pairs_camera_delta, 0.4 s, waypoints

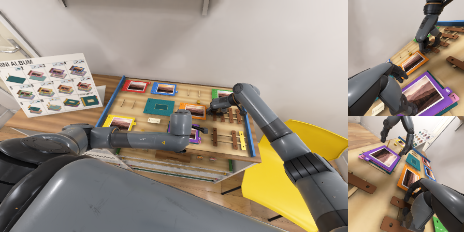R 233 -9 759, -1 56 83, -95 -26 17, 6, tips 17 29 108, 25 59 109, 6 44 65, -13 41 58. L 53 47 655, 0 56 83, -13 82 -56, 67, tips 17 -5 124, 27 -88 125, 6 -89 125, -16 -89 121. Base. Head 19 56. Camera 644, 0 -56 -83

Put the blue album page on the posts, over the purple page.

R: position x=-12 y=-21 z=-39 grip=-6 thumb thumb_x=+2 thumb_y=+9 thumb_z=-3 index index_x=-1 index_y=-8 index_z=-4 middle middle_x=+0 middle_y=+0 middle_z=-1 ring ring_x=+0 ring_y=+0 ring_z=+0 | L: position x=-28 y=-80 z=+16 rotation rx=+0.0 ry=-0.1 rz=+0.0 grip=+1 thumb thumb_x=+0 thumb_y=-1 thumb_z=+0 index index_x=+0 index_y=-1 index_z=+0 middle middle_x=+0 middle_y=-1 middle_z=+0 ring ring_x=+0 ring_y=+0 ring_z=+0 | base forward=+0 left=+0 turn_left=+0.0 | head pan=+0.2 tilt=-0.1
